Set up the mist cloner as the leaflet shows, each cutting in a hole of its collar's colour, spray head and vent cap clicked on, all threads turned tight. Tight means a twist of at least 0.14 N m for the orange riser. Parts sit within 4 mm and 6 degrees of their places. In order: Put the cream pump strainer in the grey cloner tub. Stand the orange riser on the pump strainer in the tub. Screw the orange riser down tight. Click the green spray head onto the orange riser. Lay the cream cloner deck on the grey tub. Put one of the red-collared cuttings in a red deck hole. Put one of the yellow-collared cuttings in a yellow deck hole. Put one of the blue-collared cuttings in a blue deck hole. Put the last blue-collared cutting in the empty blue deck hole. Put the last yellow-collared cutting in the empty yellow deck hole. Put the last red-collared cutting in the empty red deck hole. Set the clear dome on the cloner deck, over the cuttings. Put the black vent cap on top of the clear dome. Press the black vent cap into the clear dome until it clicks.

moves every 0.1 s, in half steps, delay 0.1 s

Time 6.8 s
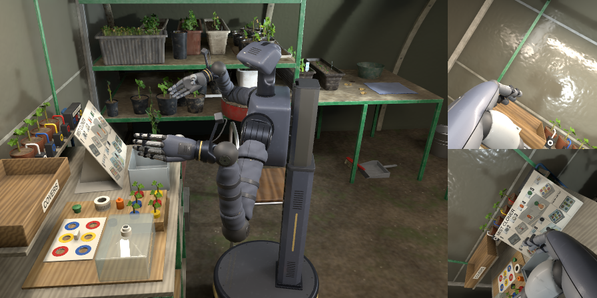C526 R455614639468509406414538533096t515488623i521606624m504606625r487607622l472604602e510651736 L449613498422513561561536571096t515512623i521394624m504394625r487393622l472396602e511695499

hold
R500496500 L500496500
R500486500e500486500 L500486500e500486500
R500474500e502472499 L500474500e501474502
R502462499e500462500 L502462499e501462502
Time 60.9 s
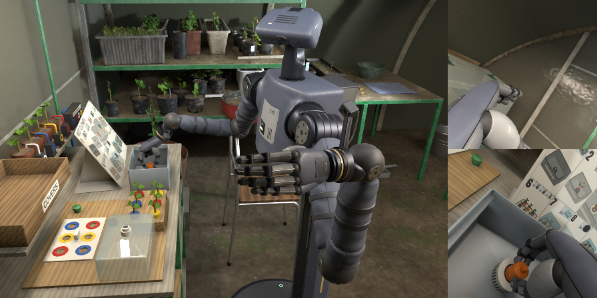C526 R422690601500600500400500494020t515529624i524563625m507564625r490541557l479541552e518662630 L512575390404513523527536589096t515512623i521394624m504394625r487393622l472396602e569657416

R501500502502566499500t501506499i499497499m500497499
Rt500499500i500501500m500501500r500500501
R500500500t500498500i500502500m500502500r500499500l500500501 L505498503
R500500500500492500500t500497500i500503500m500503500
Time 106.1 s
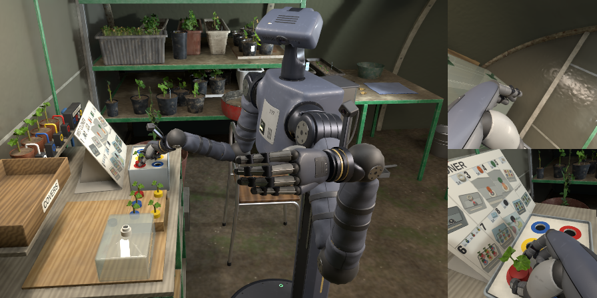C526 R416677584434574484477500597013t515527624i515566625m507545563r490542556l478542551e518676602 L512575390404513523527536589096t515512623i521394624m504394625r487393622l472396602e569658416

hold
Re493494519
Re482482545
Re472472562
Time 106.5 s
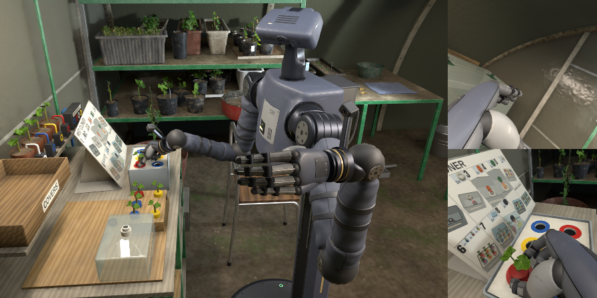C526 R416678584434574484477501597013t515527624i515566625m507545563r490542556l478542551e517675603 L512575390404513523527536589096t515512623i521394624m504394625r487393622l472396602e569658416

Re467466566
Re466462562
Re465460558
Re467460549
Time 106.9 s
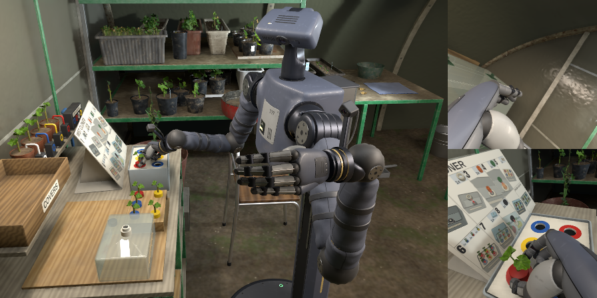C526 R416678584434574485478500597013t515527624i515566625m507545563r490542556l478542551e511668617 L512575390404513523527536589096t515512623i521394624m504394625r487393622l472396602e569658416

hold
Re493488512
hold
hold
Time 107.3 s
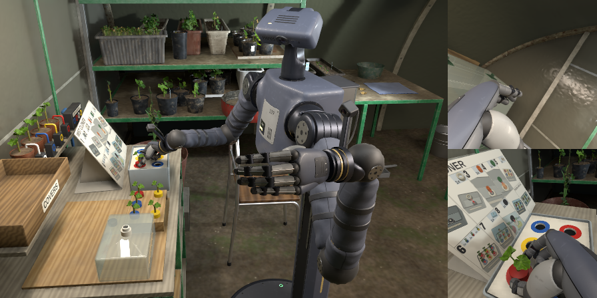C526 R416678584434574484477500597013t515527624i515566625m507545563r490542556l478542551e506663623 L512575390404513523527536589096t515512623i521394624m504394625r487393622l472396602e569657416

hold
R499502498t500505499i501496499
Rt499500500i500499500
Rt500498500i500501500
R502500499500498500500t500497500i500502500
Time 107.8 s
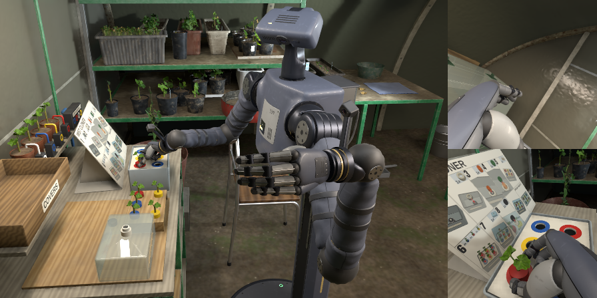C526 R416678584434574484477501597014t515527624i515567625m507545563r490542556l478542551e506663623 L512575390404513523527536589096t515512623i521394624m504394625r487393622l472396602e569657416

R507492502t500497500i500504500
R516482504t500493500i500508500m500499503r500499502l500499501
R536472502500496500500m500499507r501497503l501498505
R559470495500492500500m500498507r500499506l500499503
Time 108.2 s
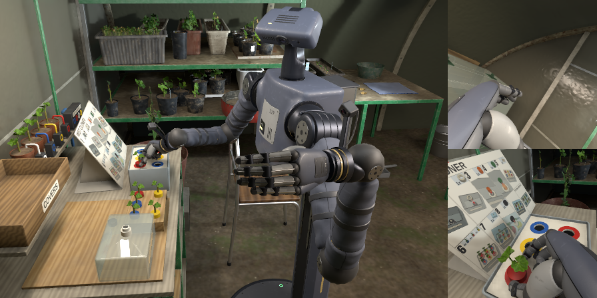C526 R417676584434574484477501597021t515522624i515572625m507545563r490542557l478542551e507662624 L512575390404513523527536589096t515512623i521394624m504394625r487393622l472396602e569657416

R575480480501486502500m500500506r500500504l501498503e534492530
R584492461501482502500m500500505r500500503l501498503e536496523
R576498438500478500500r500500502e525508499
R559500418500476500500r500500502e509520474
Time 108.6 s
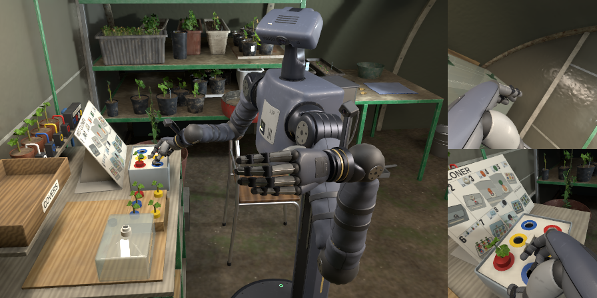C526 R430672581435573479469500595027t515518624i515576625m507543571r490540562l478539556e514661630 L512575390404513523527536589096t515512623i521394624m504394625r487393622l472396602e569658416

R547506405500476500500r500500502l500500501e498528457
R540510401500478500500r500500502l500500501e493532448
R535514398500480500500e493532440
R533516399500482500500l500501501e494532431
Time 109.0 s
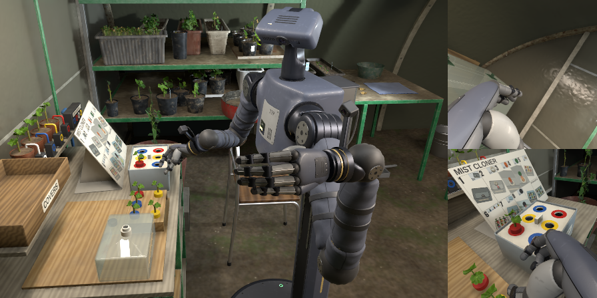C526 R444673560440573467452500588027t515518624i515576625m507543574r490540565l479538558e515667622 L512575390404513523527536589096t515512623i521394624m504394625r487393622l472396602e569658416

R526520397500488500500
R518524397500492500500e520542398
R503526397e527538392
R495528404
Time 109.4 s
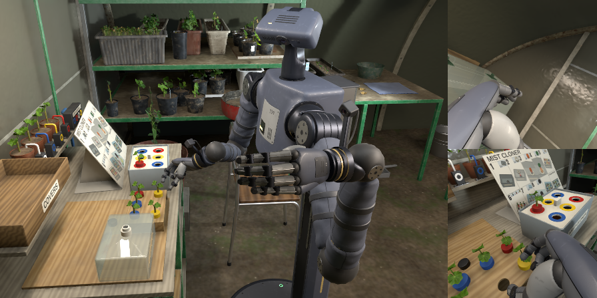C526 R449676540443573462444499583027t515518624i515576625m507543574r490540566l478539559e515675604 L512575390404513523527536589096t515512623i521394624m504394625r487393622l472396602e569658416

R487522427
R487516454
R492510479
hold
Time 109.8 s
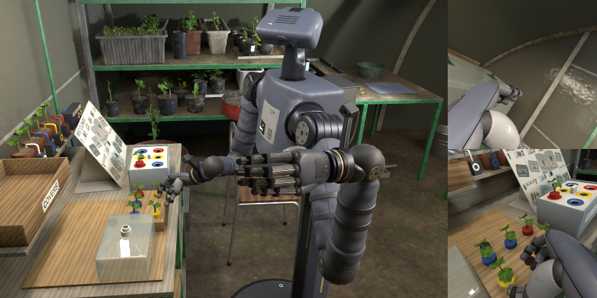C526 R448682521444573462443499582027t515518624i515576625m507543574r490540566l478539559e516678587 L512575389404513523527536589096t515512623i521394624m504394625r487393622l472396602e569657416

hold
hold
hold
hold
R493510498
